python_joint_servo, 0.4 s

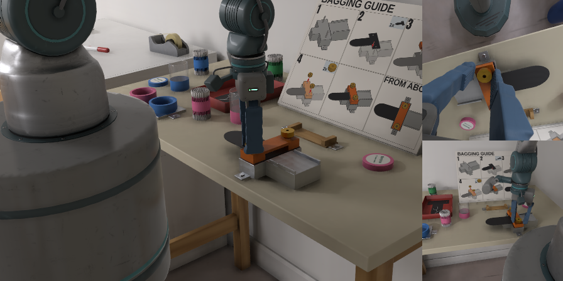R joints 9 38 135 -2 8 33, 394 -62 63, 0 0 -100, 65 76 -1, 35. Torso joints 255. Camera -359 -749 514, 63 67 -40, 71 -70 -6
arm.servo_j([0.166, 0.656, 2.354, -0.033, 0.132, 0.574])
arm.gripper.move(0.035)
torso.move(0.255)

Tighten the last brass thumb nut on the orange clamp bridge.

arm.servo_j([0.166, 0.649, 2.384, -0.009, 0.106, -0.148])
